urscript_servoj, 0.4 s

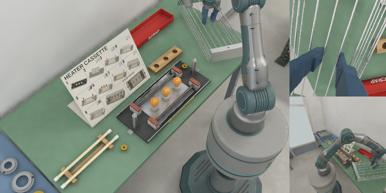R joints 35 36 86 1 58 -6, 538 -346 143, 1 1 -100, 49 87 1, 31. Torso joints 173. Base. Camera -171 858 1347, 41 -41 -82, -72 -69 -2
servoj([0.6028, 0.6210, 1.4982, 0.0162, 1.0144, -0.0984])
rq_move(166)
set_torso([0.173])
set_base([0.000, 0.000, 0.0000])

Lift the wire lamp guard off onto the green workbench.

servoj([0.5985, 0.6969, 1.5458, 0.0068, 0.8933, -0.0868])
rq_move(193)
set_base([0.000, 0.000, 0.0003])
